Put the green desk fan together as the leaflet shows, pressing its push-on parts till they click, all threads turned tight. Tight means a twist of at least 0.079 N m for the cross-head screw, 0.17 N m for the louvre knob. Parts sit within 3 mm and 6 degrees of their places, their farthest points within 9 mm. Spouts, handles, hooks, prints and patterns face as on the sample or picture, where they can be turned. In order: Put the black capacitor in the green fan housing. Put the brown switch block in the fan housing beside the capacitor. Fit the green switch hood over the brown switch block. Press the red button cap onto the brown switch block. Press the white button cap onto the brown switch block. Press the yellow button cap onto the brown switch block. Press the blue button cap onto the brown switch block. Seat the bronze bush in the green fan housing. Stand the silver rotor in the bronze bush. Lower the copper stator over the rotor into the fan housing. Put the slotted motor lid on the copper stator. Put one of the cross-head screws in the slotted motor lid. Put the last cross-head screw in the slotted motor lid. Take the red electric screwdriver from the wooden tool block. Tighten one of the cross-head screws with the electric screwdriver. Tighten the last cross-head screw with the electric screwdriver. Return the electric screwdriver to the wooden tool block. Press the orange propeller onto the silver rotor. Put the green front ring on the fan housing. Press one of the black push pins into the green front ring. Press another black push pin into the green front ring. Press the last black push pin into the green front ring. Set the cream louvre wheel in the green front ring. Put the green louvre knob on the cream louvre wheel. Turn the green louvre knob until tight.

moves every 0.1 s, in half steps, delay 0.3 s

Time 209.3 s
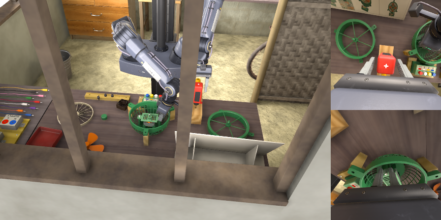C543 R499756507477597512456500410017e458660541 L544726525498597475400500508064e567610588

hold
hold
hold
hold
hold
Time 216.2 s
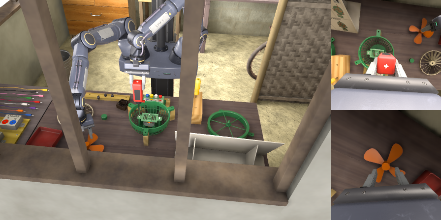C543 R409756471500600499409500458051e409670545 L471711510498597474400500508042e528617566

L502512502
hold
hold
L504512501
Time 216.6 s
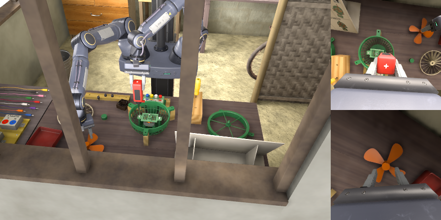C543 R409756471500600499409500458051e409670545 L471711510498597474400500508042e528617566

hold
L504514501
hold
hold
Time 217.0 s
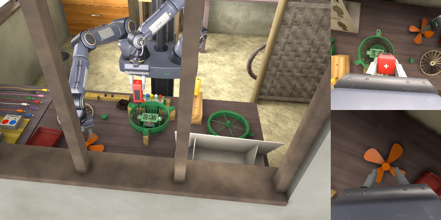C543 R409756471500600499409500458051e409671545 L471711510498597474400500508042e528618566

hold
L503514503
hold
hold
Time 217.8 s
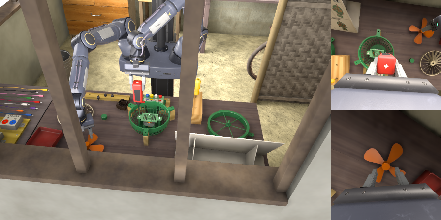C543 R409756471500600499409500458051e409671545 L471711510498597474400500508042e528618566

hold
hold
hold
hold
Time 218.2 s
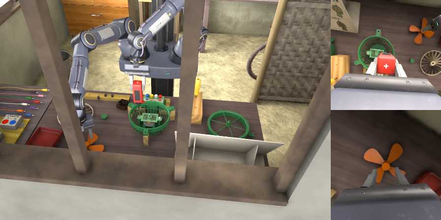C543 R409756471500600499409500458051e409670545 L471712510498597474400500508042e528618566

hold
hold
hold
hold
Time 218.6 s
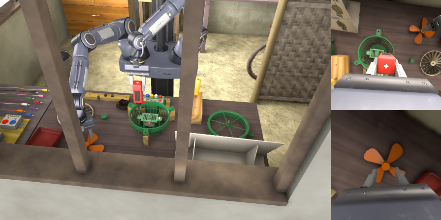C543 R409756471500600499409500458051e409670545 L471712510498597474400500508042e528618566

hold
hold
hold
hold
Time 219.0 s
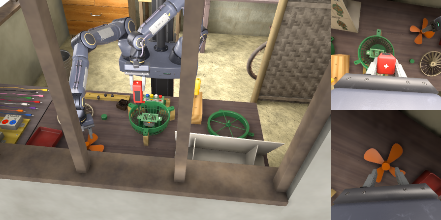C543 R409756471500600499409500458051e409670545 L471712510498597474400500507042e528618566

hold
L502504502500496498500
L502500502500490498500
L504498501500492500500
hold
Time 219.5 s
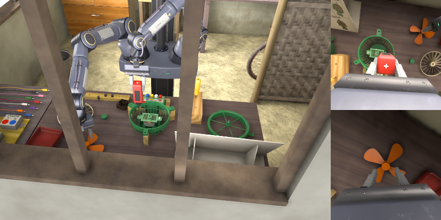C543 R409756471500600499409500458051e409670545 L471712510498597474400500507042e528618566

L503494503
L503492503
L502488502500500498500
L502488502
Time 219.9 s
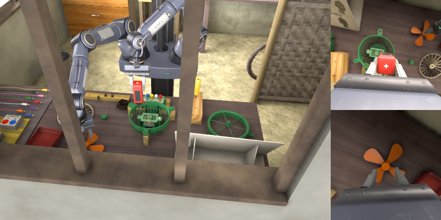C543 R409756471500600499409500458051e409670545 L471712510499597475400500502042e527618567

L501492504
hold
hold
L502496502
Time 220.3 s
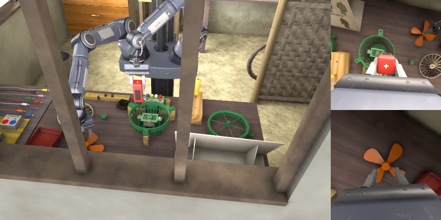C543 R409756471500600499409500458051e409670545 L471711510500597475400501502042e527617567

hold
L502492502
L502488502
L503476503
L509466502
L524452499
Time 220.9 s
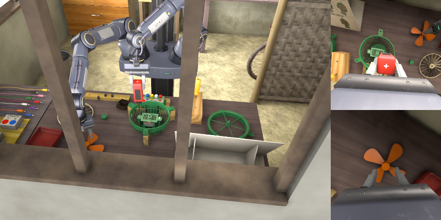C543 R409756471500600499409500458051e409670545 L471710510500597475400501502042e527617567

L544448497498502502500
L568456494498506502500
L584472492500506500500
L586492492500506500500
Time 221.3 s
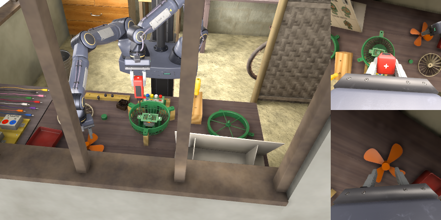C543 R409756471500600499409500458051e409670545 L473704510500597475400501502042e531615569

L574510494500506500500
L554530497
L529542500500502498500
L513538501
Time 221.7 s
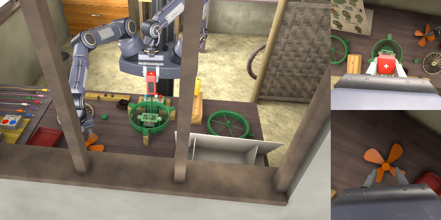C543 R409756471500600499409500458051e409670545 L489698508498597474400500506042e544612573

L504524501
L500510502
hold
hold
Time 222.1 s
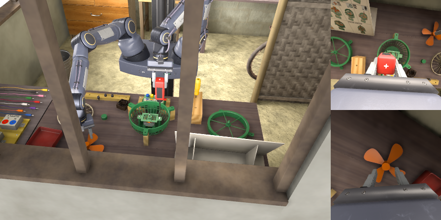C543 R409756471500600500409500458051e409670545 L497706507498597474400501508042e546612572

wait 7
L502498502
L502502502
L500506502
L500508502
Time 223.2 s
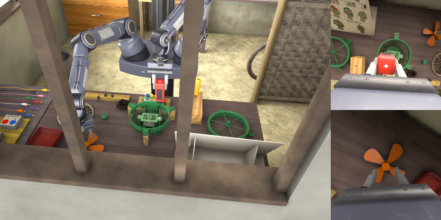C543 R409756471500600499409500458051e409670545 L497707507498597474400500508042e546613572

L500508502
L500508502
L500506502
L502508502
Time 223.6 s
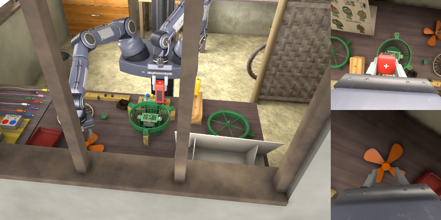C543 R409756471500600499409500458051e409670545 L497709507498597474400500508042e545613571

L502508502
L502496502
L502496502500500500500
hold
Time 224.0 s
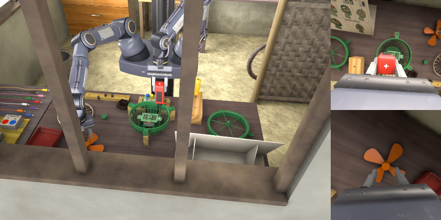C543 R409756471500600499409500458051e409670545 L497711507498597475400500508042e545613570

hold
hold
hold
L502500502
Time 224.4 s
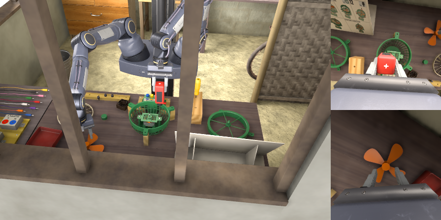C543 R409756471500600500409500458051e409670545 L497711507498597475400500508042e545613570

L502504502
L502508502
L502510502
L502512502
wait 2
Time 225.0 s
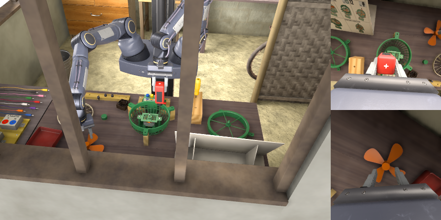C543 R409756471500600499409500458051e409670545 L497711507498597475400500508042e545613570

L502512502
hold
L502512502
hold
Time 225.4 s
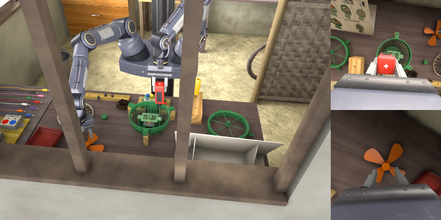C543 R409756471500600499409500458051e409671545 L497711507498597475400500508042e545613570

L502512502
hold
L502512502
hold
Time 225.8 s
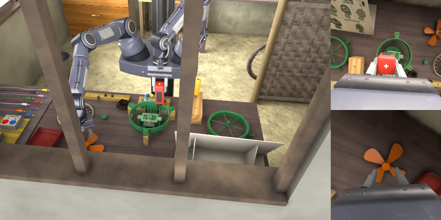C543 R409756471500600499409500458051e409671545 L497711507498597475400500508042e544613570

L502512502
hold
hold
L502512502
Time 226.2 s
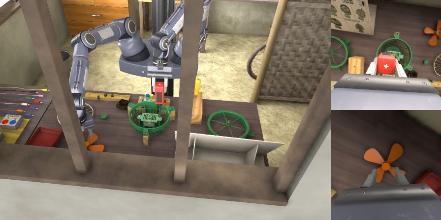C543 R409756471500600499409500458051e409671545 L497711507498597475400500508042e544614570

hold
hold
hold
hold
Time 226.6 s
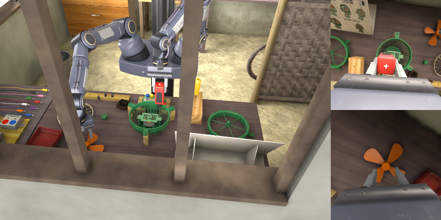C543 R409756471500600499409500458051e409670545 L497712507498597475400500508042e544614570

hold
hold
hold
hold
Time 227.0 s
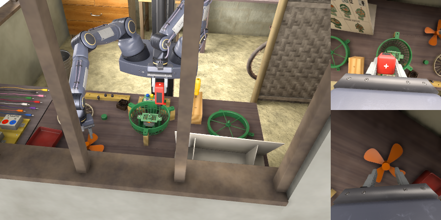C543 R409756471500600499409500458051e409670545 L497712507498597475400500508042e544614570

hold
hold
hold
hold
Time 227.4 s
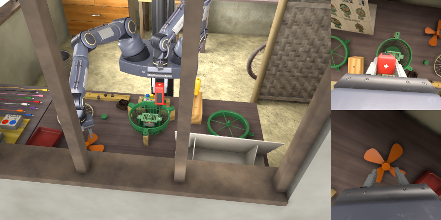C543 R409756471500600499409500458051e409670545 L497712507498597475400500508042e544614570

hold
hold
hold
hold
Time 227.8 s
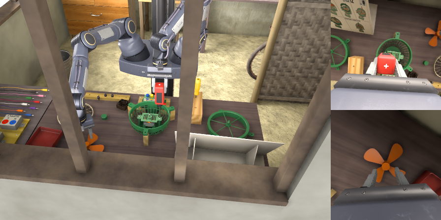C543 R409756471500600499409500458051e409670545 L497712507499597475400501506042e544614570

hold
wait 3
L503504503498496500500
L503500503498490500500
L502498502500490500500
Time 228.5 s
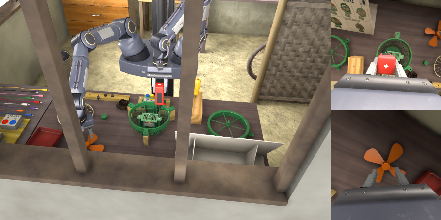C543 R409756471500600499409500458051e409670545 L497712507499597475400500507042e544614570

L502496502500496500500
L502494502
L502490502
L502488502
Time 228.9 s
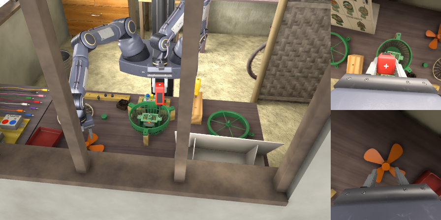C543 R409756471500600500409500458051e409670545 L497712507500597475400500501042e543613570

L500488502
hold
hold
hold
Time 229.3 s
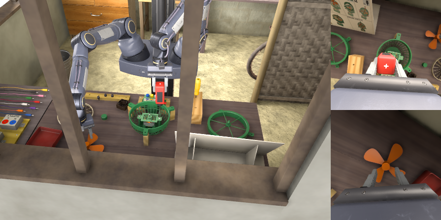C543 R409756471500600499409500458051e409670545 L497711507500597474400500501042e544613571

hold
hold
L501498504
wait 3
L502494502
L503488503
L505476505
L511462506
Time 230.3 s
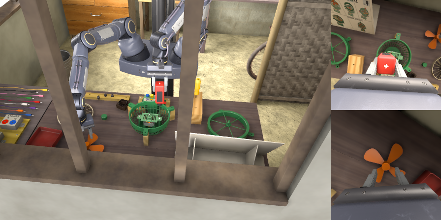C543 R409756471500600499409500458051e409670545 L497710507500597474400500502042e544613571

L534450513
L556448525500502500500
L576452533500504500500
L585460535500504500500
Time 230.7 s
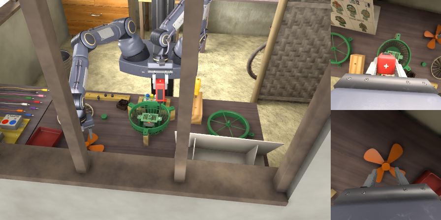C543 R409756471500600500409500458051e409670545 L498706507500597474400500502042e546612573

L589468536500504500500
L592476538
L592484538500502500500
L592494538500504500500
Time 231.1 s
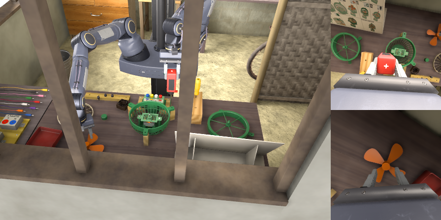C543 R409756471500600499409500458051e409670545 L513696513499597474400500504042e559609585

L585514535
L574532529500502498500
L549550520500502498500
L525558513500502500500
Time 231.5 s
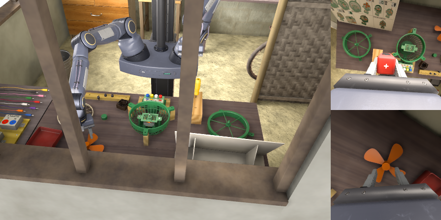C543 R409756471500600500409500458051e409670545 L533693521498597474400499507042e571609600

L510548508
L503530505
L501512504
hold
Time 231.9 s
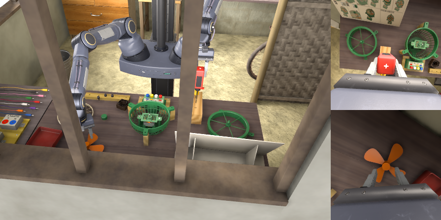C543 R409756471500600500409500458051e409670545 L544704525498597474400500508042e574609604

hold
hold
hold
L498496500
hold
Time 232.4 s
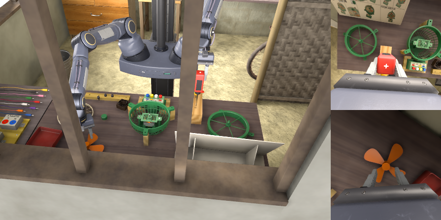C543 R409756471500600499409500458051e409670545 L545708526498597474400500508042e573609602

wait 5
L500498502
L500502500
L500506500
L500508500
L500508502
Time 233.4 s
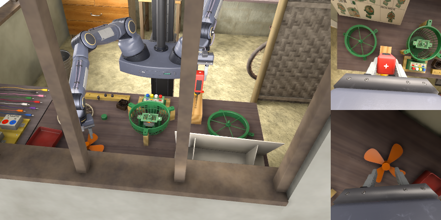C543 R409756471500600499409500458051e409670545 L544708525498597474400500508042e573609601

L500506502
L500506502
L500506502
hold
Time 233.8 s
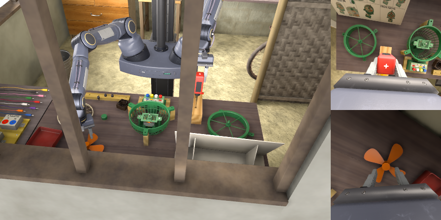C543 R409756471500600499409500458051e409670545 L544710525498597474400500508042e572609599

hold
hold
L500506502
L500516502
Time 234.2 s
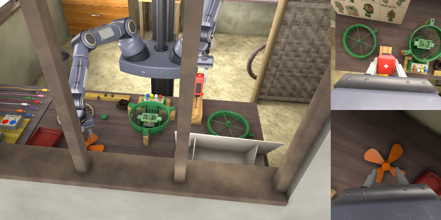C543 R409756471500600499409500458051e409670545 L544712525498597474400500508042e571609598

L500528502
L500536502
L500540502
L500540502
L498530502
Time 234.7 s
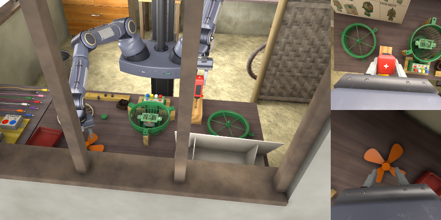C543 R409756471500600499409500458051e409670545 L544716525498597474400500508042e570609596

L498518502
L500508502
hold
hold
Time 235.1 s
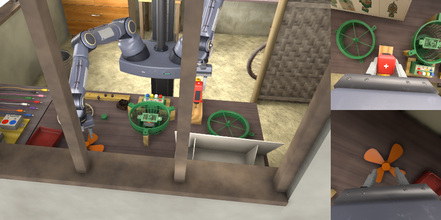C543 R409756471500600499409500458051e409670545 L544724525498597475400500508042e567610588

hold
R501510504
R501524504
R499536504
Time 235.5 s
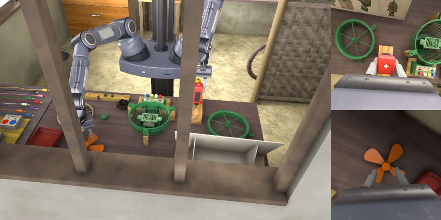C543 R409756471500600499409500458051e409670545 L544726525498597475400500508042e567610587

R498540502
R500538502
R500528502
R500514502
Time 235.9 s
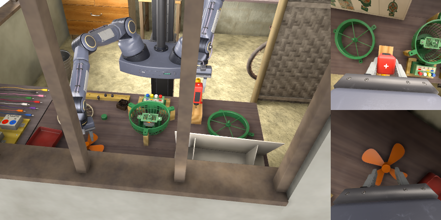C543 R409762471500600500409500458051e409673545 L544726525498597475400500508042e567610587

hold
hold
R500498502500500500465 L500498502500500500510
L500498502500500500509
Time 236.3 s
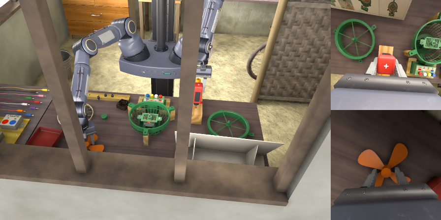C543 R409767471500600499409500458051e409677544 L544726525498597475400500508042e567610587

hold
hold
hold
hold
hold
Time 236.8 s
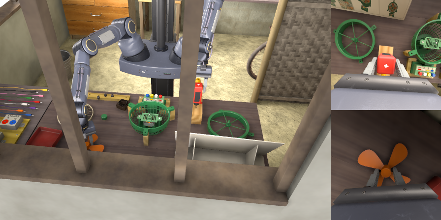C543 R409767471500600500409500458033e409677544 L544726525498597475400500508051e567610587

hold
hold
hold
R498498502 L500500502
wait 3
R500492502 L500480502
R503482503 L500456502
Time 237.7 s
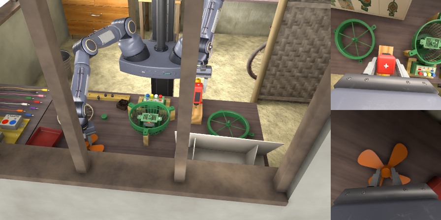C543 R409767471500600500409500458029e409677544 L544726525498597475400500508051e567610587

R514468509500498500500 L501426504
R528456517 L502408502
R551446528500496500500 L512420498502506500500
R569442536500494500500 L526448488504512499485
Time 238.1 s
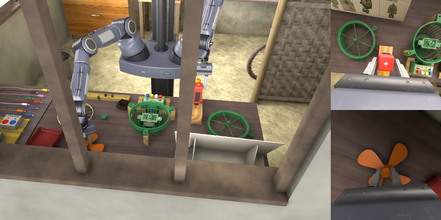C543 R410764472500600500410500457029e409674544 L544717525498597475400500508051e570609595

R578442541500492500500 L548482477508520498500
R581444542502492500500 L567506467512526498500
R582446542502492500500 L576524463513530495500
R585444545500492500500e518448519 L582536460513534495500
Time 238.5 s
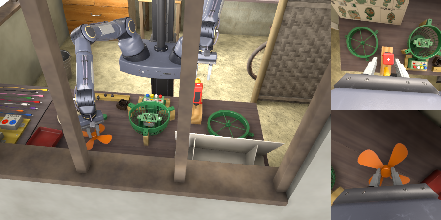C543 R421754478500600499411500454029e409663547 L548705523496597477401500515051e573609602

R583446546500494500500 L582546462513534495500
R583446544502494498500 L582556462513534493500
R585446543502492498500 L576568463510532492500
R583450544500492500500 L567576469509528492500
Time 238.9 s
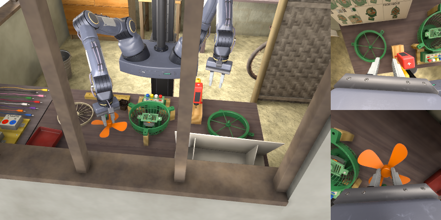C543 R439742487500600499414499449029e413649552 L565711515495599488407500537036e571610590

R585450545500492500500 L554588476507522494500
R588454547500492500500 L541598481505516495500
R586468547500492500500 L524596487501510496500
R586484547502492500500 L511588494500506498500
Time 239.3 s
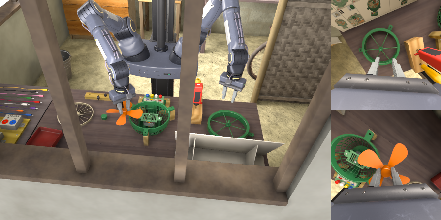C543 R458731496500600499417500444029e419639556 L581727507498600498417500556036e572618572

R576512541502494500500 L502566500
R560544532500494500500 L500540502
R537566521e522528471 L497516503500500498500
R517574513
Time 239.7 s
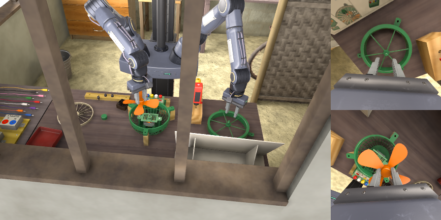C543 R477726506500600500420500440029e428633558 L586747504499600500421499562036e575629557

R503560505 L497498503
R500536502
R498516502
hold
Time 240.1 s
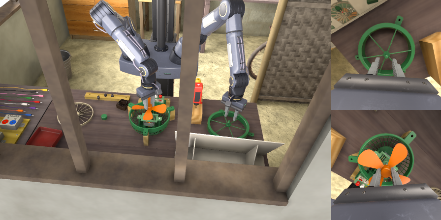C543 R484740510500600500422500438029e434638553 L586751504500600500421500562036e575632554

hold
hold
hold
hold
R498498500 L498496500
